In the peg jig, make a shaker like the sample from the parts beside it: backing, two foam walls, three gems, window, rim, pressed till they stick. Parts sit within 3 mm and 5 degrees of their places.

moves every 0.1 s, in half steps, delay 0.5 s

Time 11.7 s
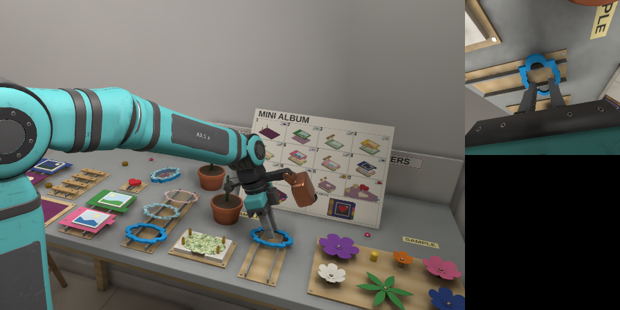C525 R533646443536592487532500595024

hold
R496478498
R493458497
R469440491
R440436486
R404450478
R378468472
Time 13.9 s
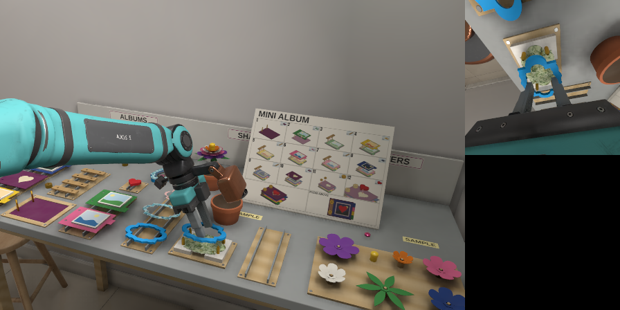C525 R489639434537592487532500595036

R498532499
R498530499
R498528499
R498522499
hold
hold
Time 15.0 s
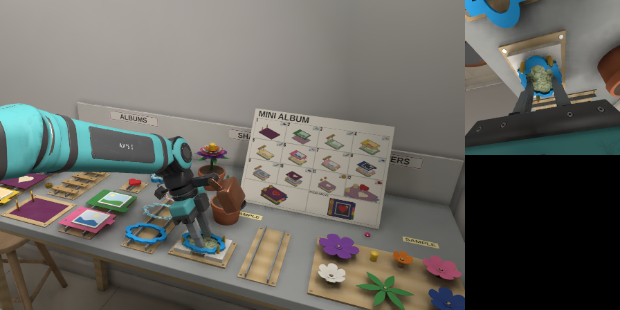C525 R489646434537592487532500595036

hold
hold
hold
R498480499
R496462500
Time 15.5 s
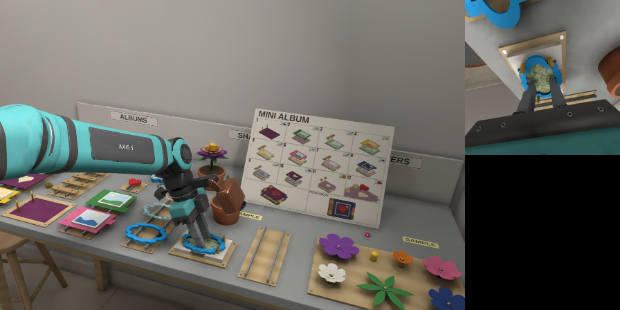C525 R489647434537592488532500595026

R475446506
R448442510499500497500
R415454519
R388468524
R373484527
R368494529498500499500
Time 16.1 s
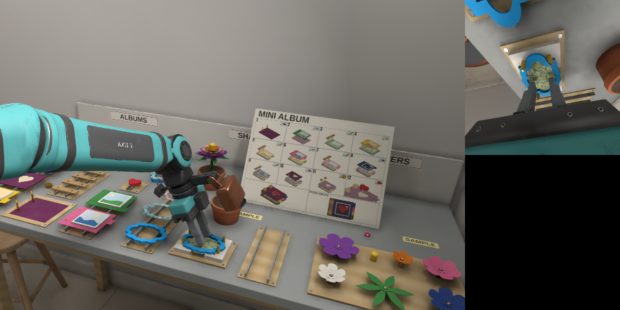C525 R488644434536592488532500595026

R371500528
R380504526
R406506519
R434506512
R459504507
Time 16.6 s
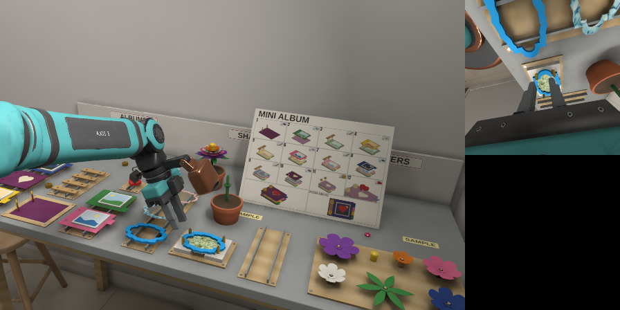C525 R470637439538592488532499595026

R476502504
R486500502
hold
hold
hold
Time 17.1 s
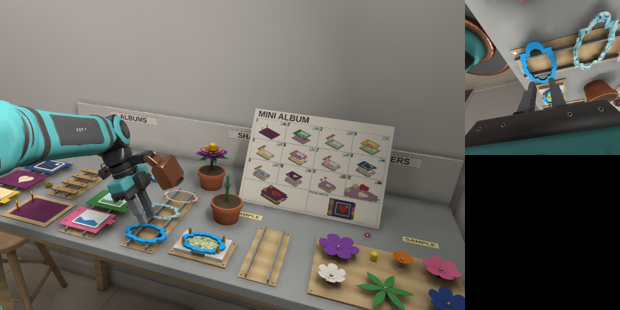C525 R451638443539591487532500595026

hold
R501510498
R504524497
R506540496
R508548497501502498500
R508544497
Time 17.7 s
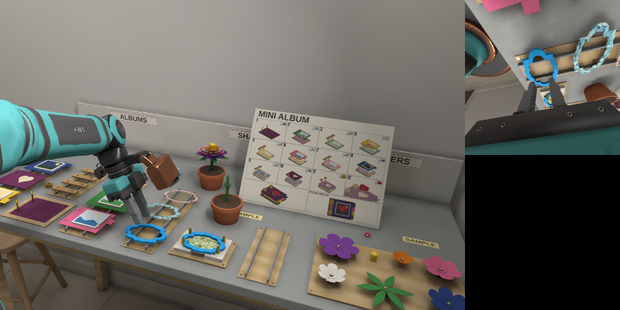C525 R449638444538591487532500595026

R508536497
R505522498
R504512497500500500513
hold
hold
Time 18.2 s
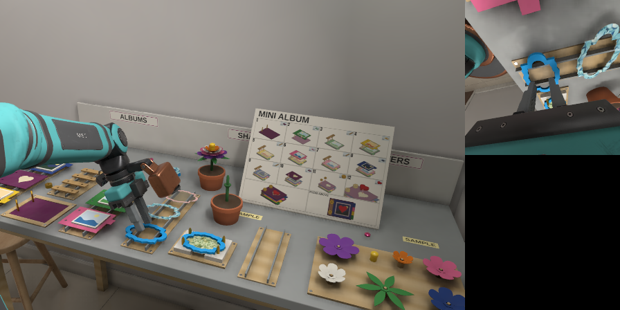C525 R450645444538591487533500594026

hold
hold
hold
R499482497
R504464497
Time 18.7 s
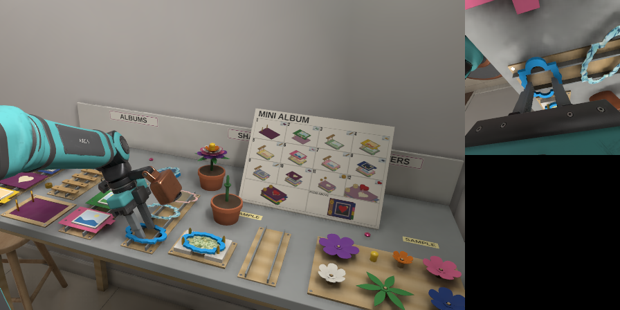C525 R451648444539591487533500594036

R519444494
R542436487
R576448481
R604466473
R624484469
R629494467
R627500468
R616504472
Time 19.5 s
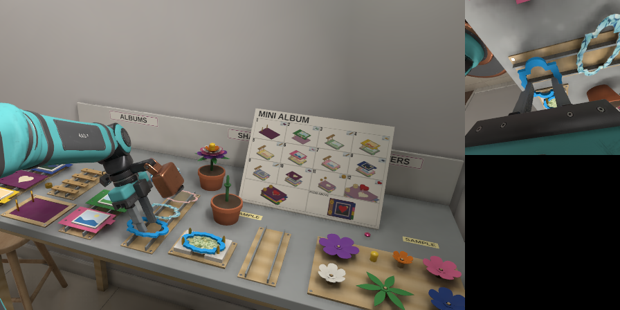C525 R454640443538591487533500594036

R592506476
R564506482
R539504488
R521502493
R511500496
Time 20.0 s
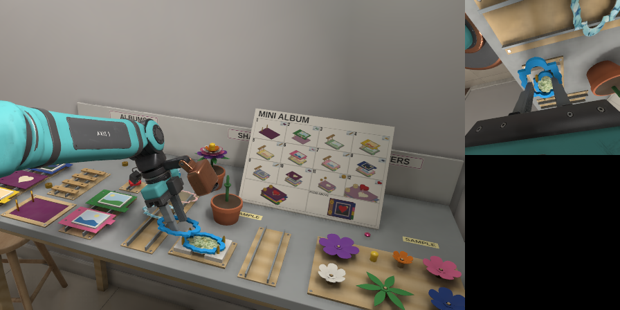C525 R477638437538592487533500594036

hold
hold
hold
R501506498
R498514499
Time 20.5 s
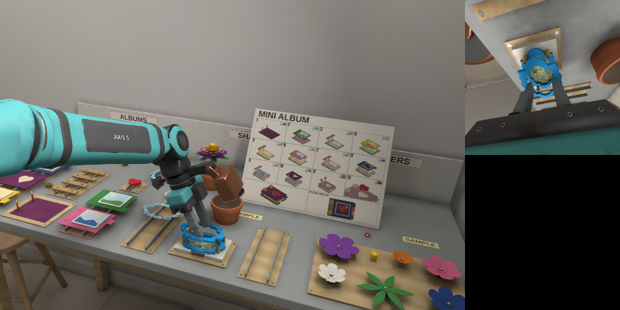C525 R488639434538591487533500594036

R498522499
R498526499
R501524498
R501522498
R499514497
R498508499
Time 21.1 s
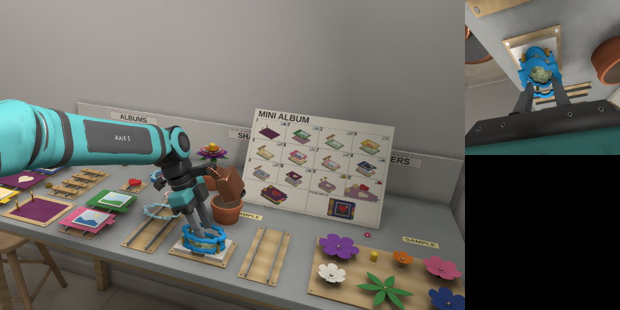C525 R489640434539591487533500594036

hold
hold
R501500498500500500490
hold
R499498497
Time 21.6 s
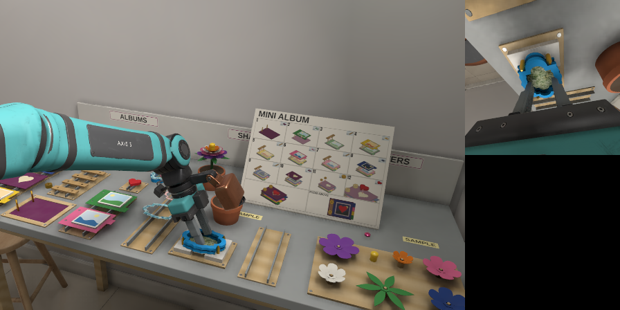C525 R489645434539591487533500594036

hold
hold
hold
R499478502
R497460510501498498500
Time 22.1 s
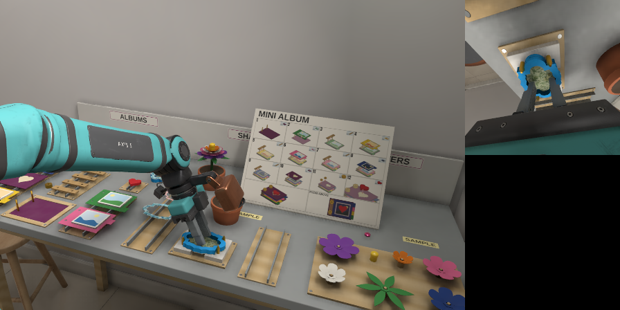C525 R489645434539591487533500594026

R489452541502496496500
R479460579503494495500
R472472613502492492500
R467484633502490492500
R464490643503490490500
R463492644503488488500
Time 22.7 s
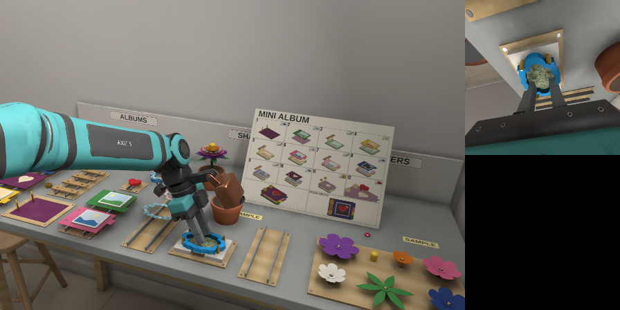C525 R488642435539591487533500595026

R464494647503488488500
R464492647503488488500
R464492647503490490500
R464490647503492493500
R465486645503494495500
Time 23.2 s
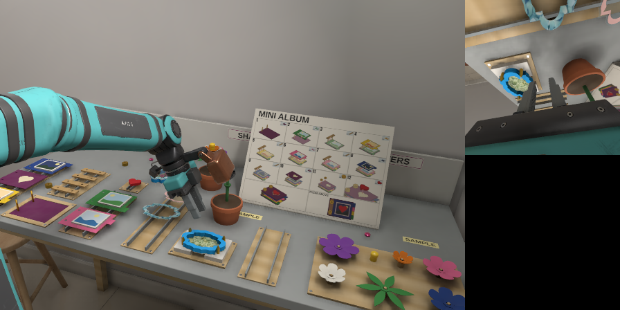C525 R484638455544589490528498596026

R469484647503494495500
R475480648503490493500
R481480649503488490511
R490486649503488488500
R499498648504490491500
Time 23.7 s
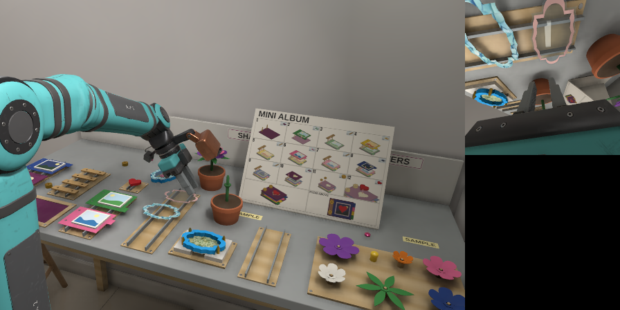C525 R477636487551586494520494598026

R505514649504490491500
R511524647504490491500
R514530640504490491500
R515532630503492493500
R515526601503494495500
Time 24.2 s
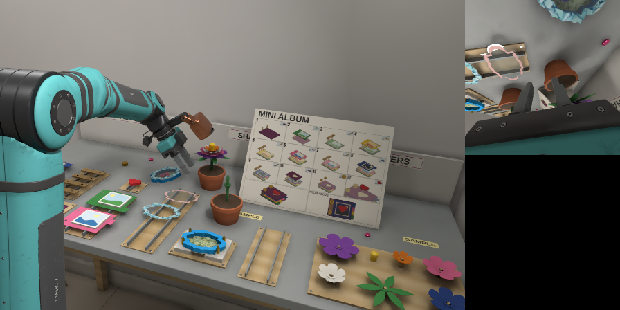C525 R473633516556583499514492599037

R510520571
R507510541
R505504522
R503502512501498498500
hold
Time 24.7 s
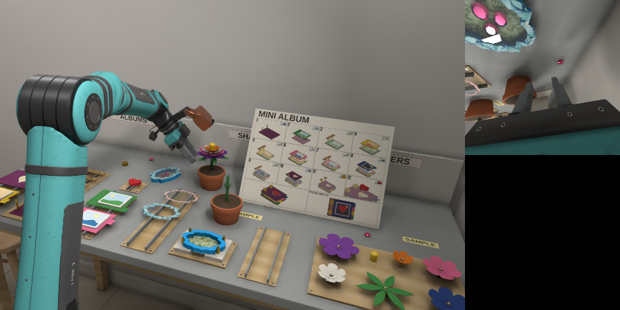C525 R475638542560580503508490599037

hold
hold
hold
R510510498
R521522499500500500495
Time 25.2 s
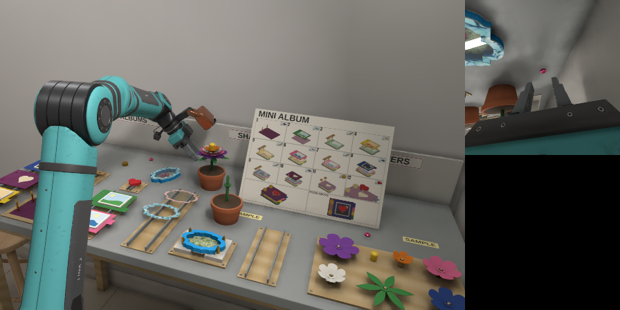C525 R476641552561579505506490599037

R531536500
R537542502
R533538501
R527532500
R518520500
hold
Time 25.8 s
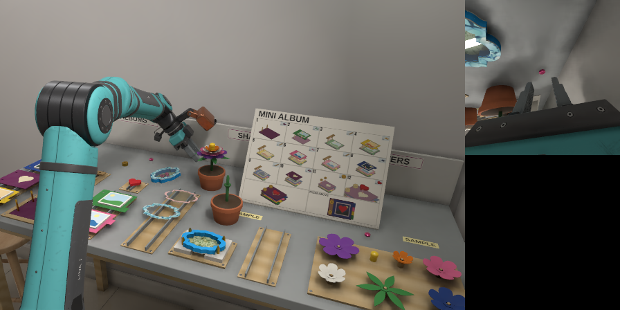C525 R478642552562579505505490599032

R505504498
hold
R501498498502500501481
hold
hold
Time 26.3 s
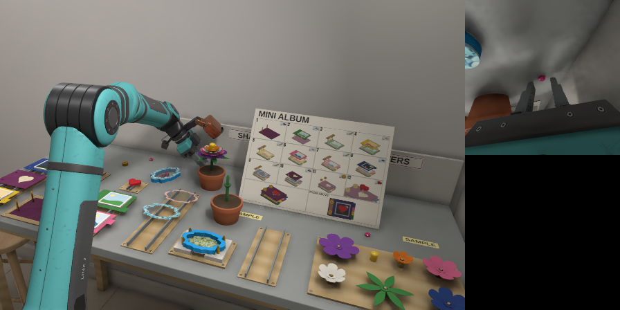C525 R484650553562579505505490599032

hold
hold
R499498497500500500497
hold
hold
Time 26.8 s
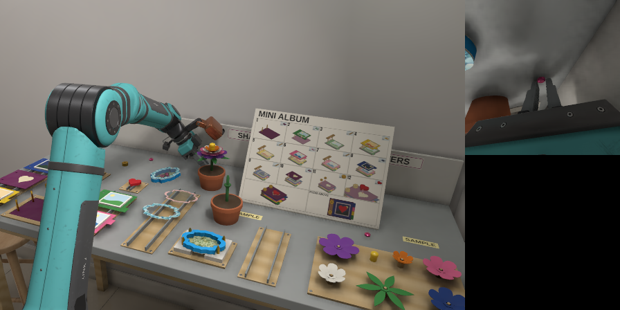C525 R484650553561579505506489599015

R487480498500498500500
R471462495500494500500
R454440480500488500500
R442428459499480502500
R445430426498474504500
R455438396498472504500
R472452371498474504500
R484464359498476504500
R493472354498474504500
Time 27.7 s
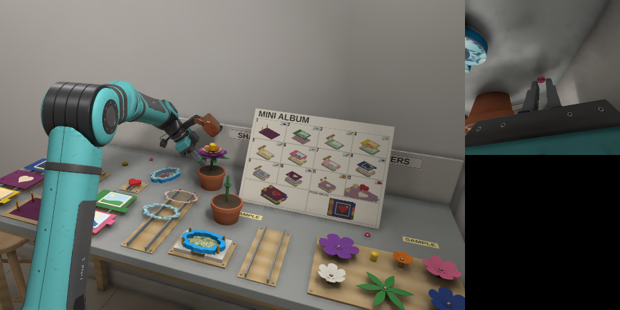C525 R481646552561579507503489599015

R500478353497468505500
R507484352497462505500
R514488353497456507500
R518492353495452506500
R522494355495448506500
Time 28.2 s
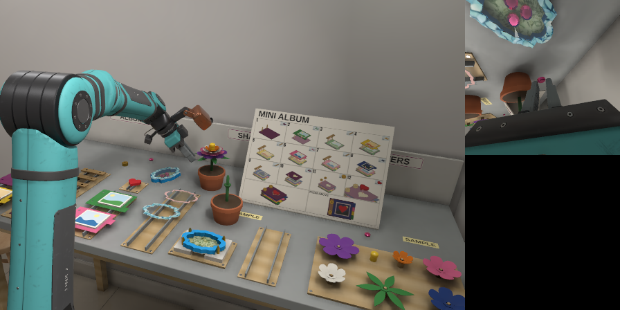C525 R473635533558580516486490599015

R524496354494448504500
R526498355494448504500
R527500353494450504500
R527504353494454504500
R527506353495460502500
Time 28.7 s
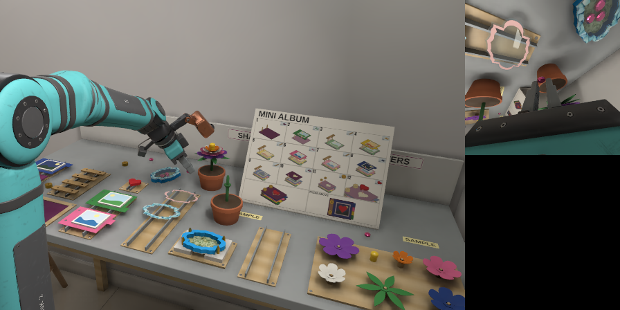C525 R475632502547583529458492591015

R527508353495464502500
R527510353496464500500
R527510353496464500500
R526512359496462500500
R524514369496464500500
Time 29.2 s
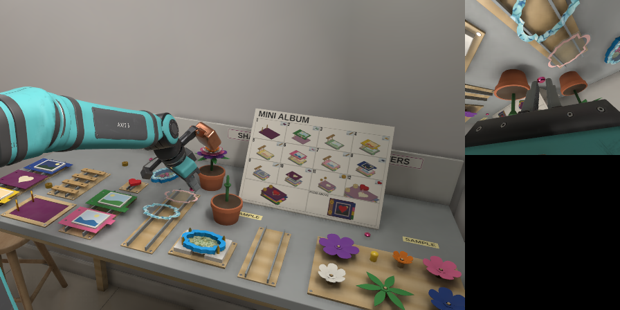C525 R479632477534585539433493574015

R519512396496472500500
R512510426496480500500
R507506454
R506504474
R503500484
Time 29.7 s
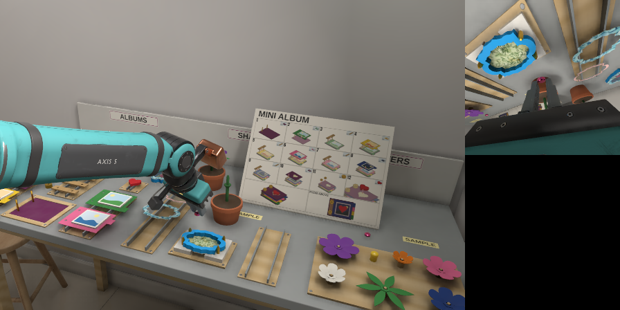C525 R485635448523587544417494555015

hold
hold
hold
hold
R500510500
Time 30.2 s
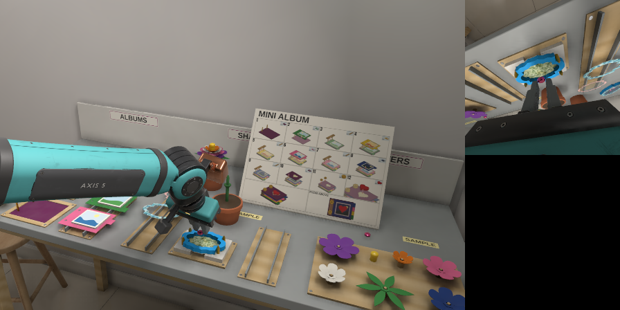C525 R487637434517588545410495543015

R502522501
R504532502500498500500
R504536502
R501534503
R501528503
R500518500
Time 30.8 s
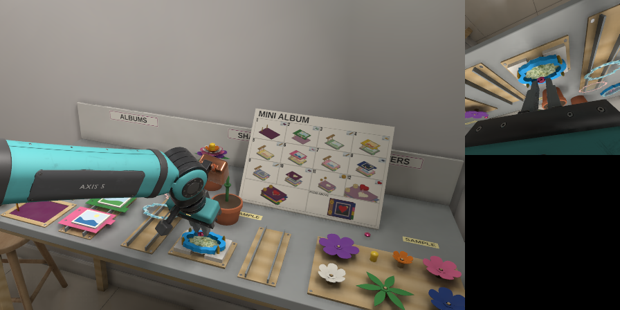C525 R487637433517588544410495543015

R500510500500500500505
hold
hold
hold
hold
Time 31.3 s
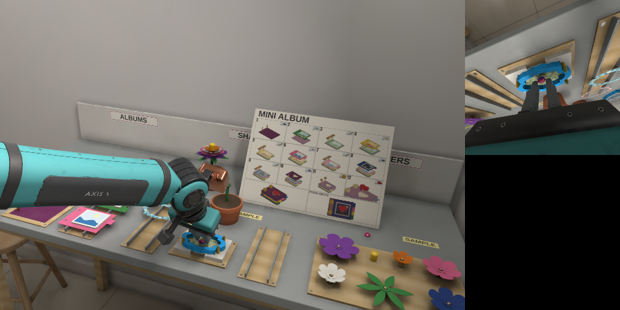C525 R488644433516588544410495543015

hold
R500478496500498500500
R496458498500494500500
R485440517501484498500
R472438544501476498500
R458454582501466498500
R447478610501462498500
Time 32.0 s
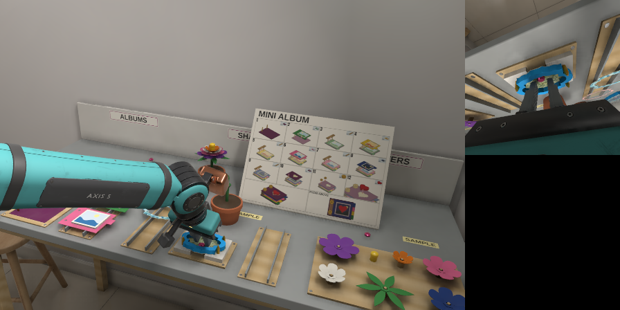C525 R488645434516588544410495543020

R441494629503458499500
R437504638503458499500
R435506642503460499500
R435506642503462499500
R435504642503466499500
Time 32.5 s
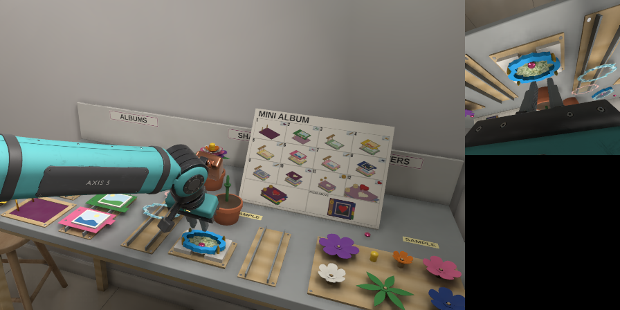C525 R484636439512588546406496533020

R435504642503470499500
R435504642503470499500
R435504642504466500500
R435502642504460500500
R435500642504454500500
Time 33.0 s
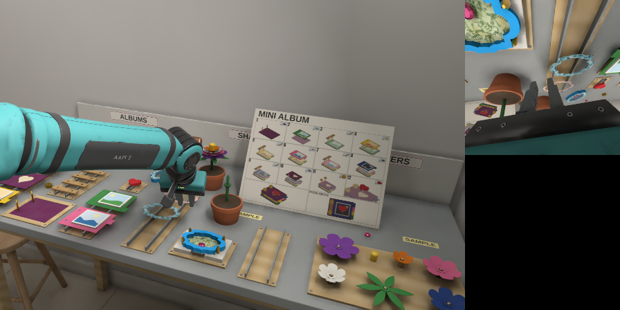C525 R473636465501588548400498506020

R434500639504450500500
R434500639504448500500
R436500640504450500500
R438500641504452500513
R440502642504458500500
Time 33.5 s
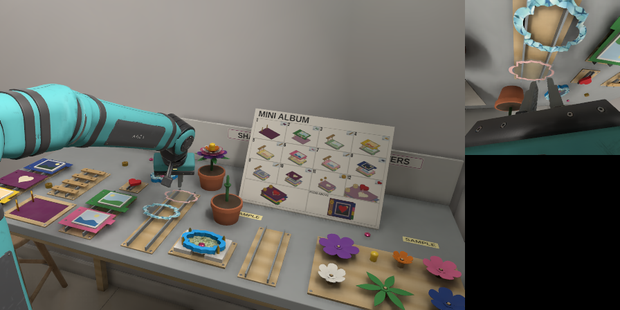C525 R461637493491587548401499484020

R444504642504462502500
R444506642504462502500
R447508641504462502500
R450510636504460500500
R454508627504462500500
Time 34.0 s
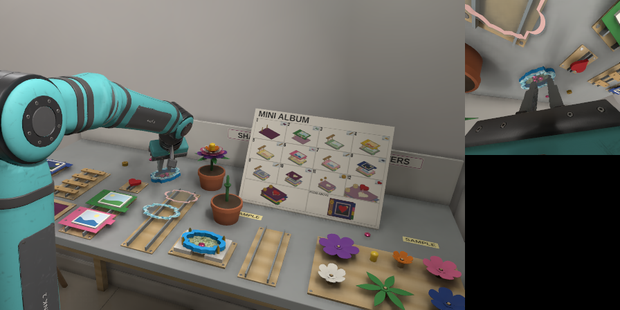C525 R449637521476587544412500453021

R464508601502470501500
R475504570502480501500
R486502542502488501500
R493498523
R497498512
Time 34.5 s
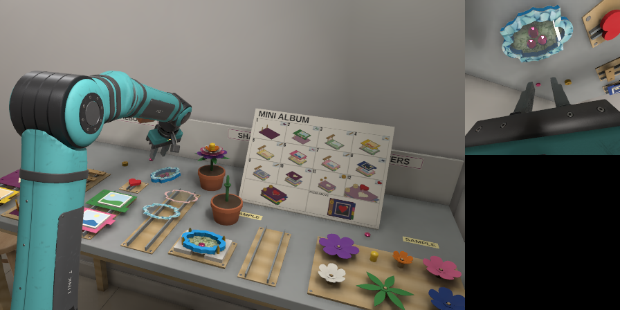C525 R439639548465586538427501431033

hold
hold
hold
R492510503
R485524508
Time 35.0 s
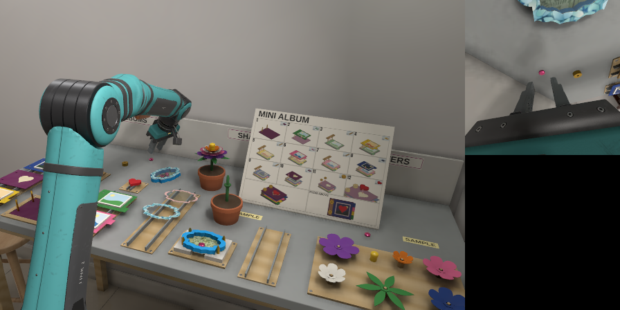C525 R434640563460586533438502421033

R478540514
R474546516500500500493
R475544515
R480534513
R488522507
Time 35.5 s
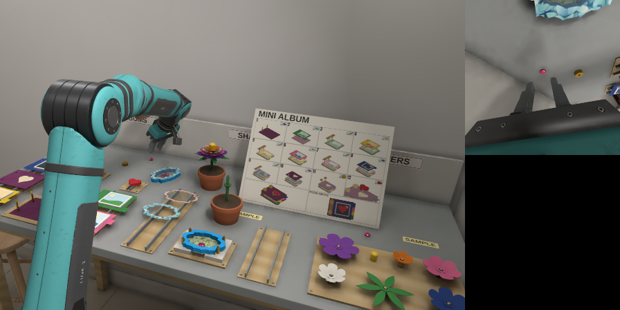C525 R433642564460585533438502421033

hold
R497504501
R498500499
R498498499500500500487
hold
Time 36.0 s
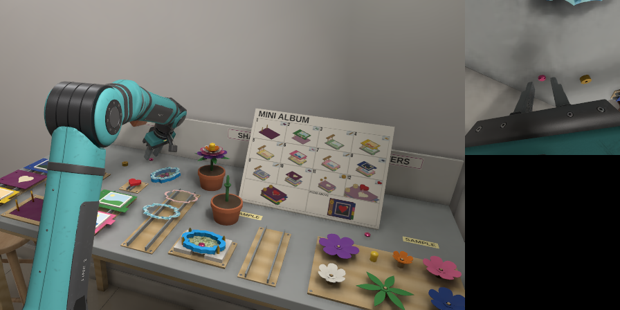C525 R429650567460585533438502421026

hold
hold
R509480491500502500497
R518462482500504500500
R531440459500510500500
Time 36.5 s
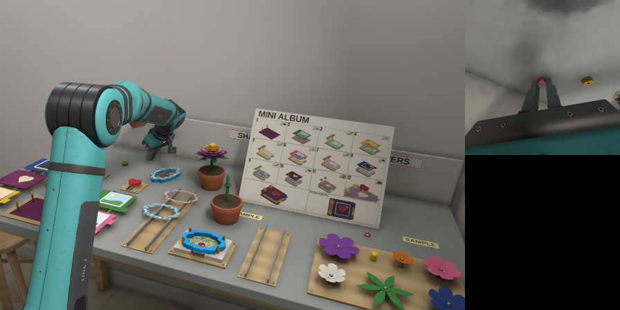C525 R429651568460585533438502421015

R538432436500514500500
R542440405500520500500
R541458380500520500500
R541474364498520499500
R545484357498518499500
R548488356498518499500
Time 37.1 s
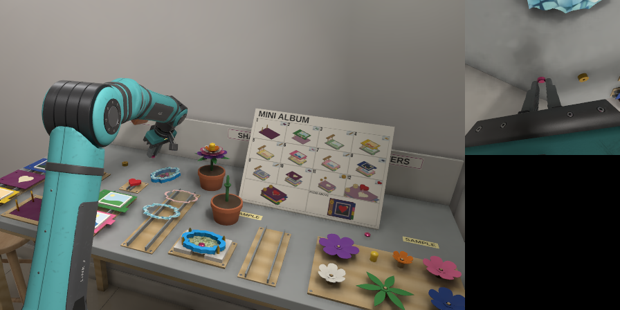C525 R433644563461585535435501424015

R551492358498518499500
R553492359498520499500
R556494358498524499500
R557494359498528499500
R561496361499530497500
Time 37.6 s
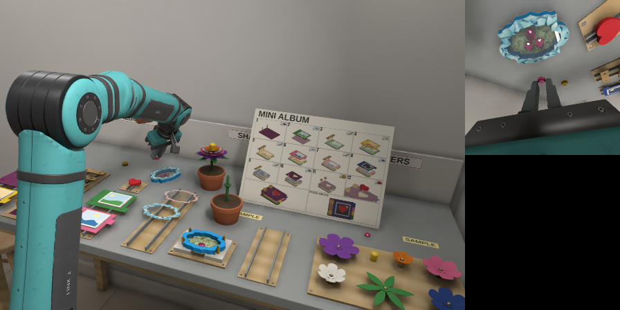C525 R440638541465585539427501432015

R563498362498532499500
R565498362498532499500
R566498363498532499500
R567498362498532499500
R567498362498532499500
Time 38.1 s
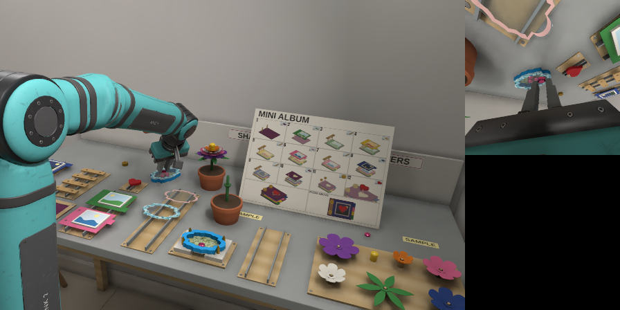C525 R451637513472586543417501444015

R567500362498532499500
R565500362498530499500
R565500362496526498500
R563498362496522498500
R563498362498518499500
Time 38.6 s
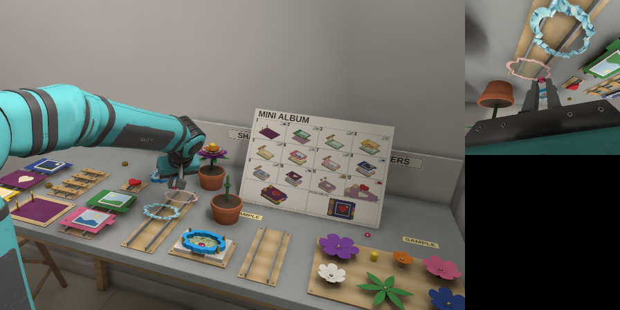C525 R463637487482586548407501463015

R561498365498516499500
R557500374498514499500
R544498401498512499500
R530500430
R518498458
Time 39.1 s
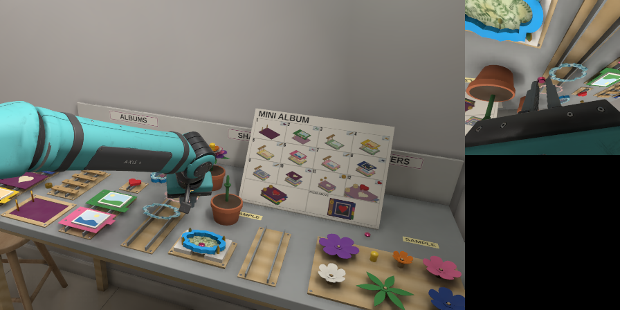C525 R476637460490586550402500481015

R510498474
hold
hold
R502498496
hold
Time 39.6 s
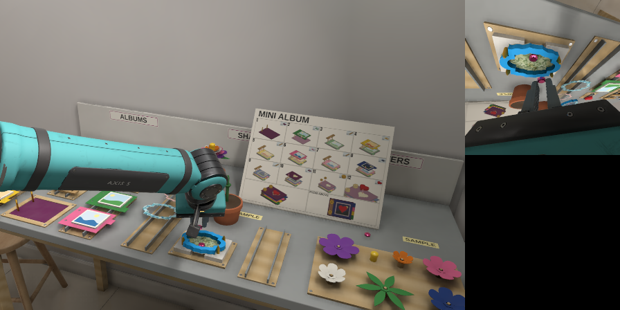C525 R485638439495586550401500489015

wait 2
R500508500
R500520500
R499532502
R499536502
R498532504
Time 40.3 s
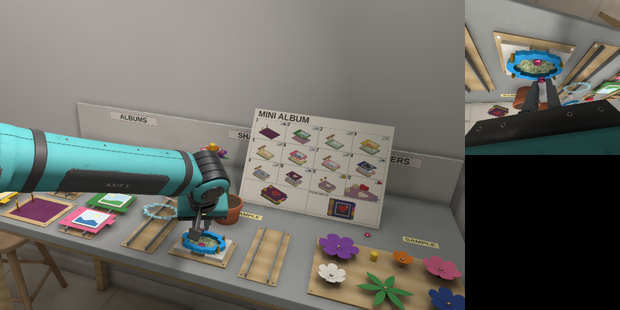C525 R486638437495587550401500489015

R499526502501502498500
R497516501
R498510499500500500505
R498504499500500500500
hold
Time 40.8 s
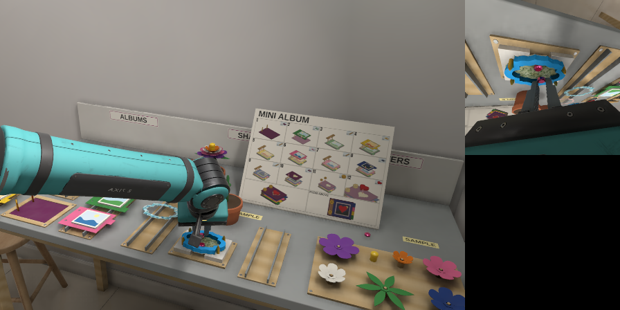C525 R486643438495587550401500489015

hold
hold
hold
R500478496500502500500
R505458494500506500500
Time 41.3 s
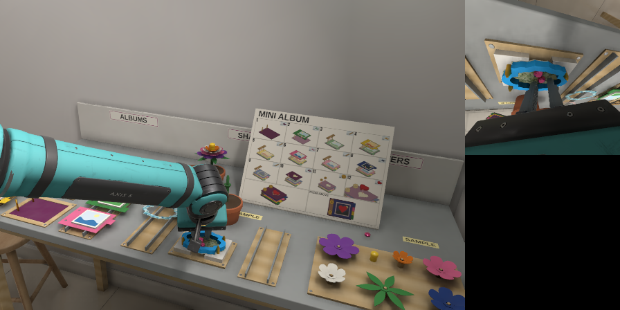C525 R486646438495586550401501490020

R525436494500514500500
R550428498500522500500
R586440506500530500500
R614460513500534500500
R636476517500538500500
R643486521500542500500
R649490519498544499500
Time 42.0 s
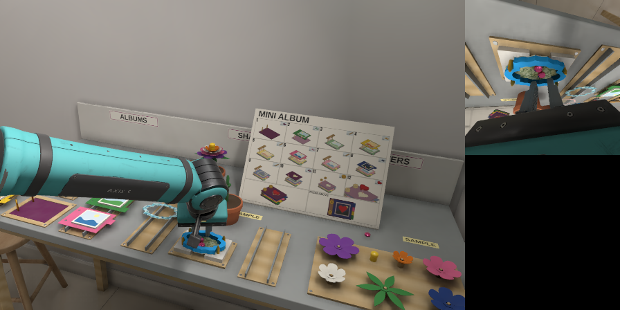C525 R487641438497587550400501492020

R648494521498546499500
R650498520499546497500
R648500521501548498500
R649502519501548498500
R647504518501550498500
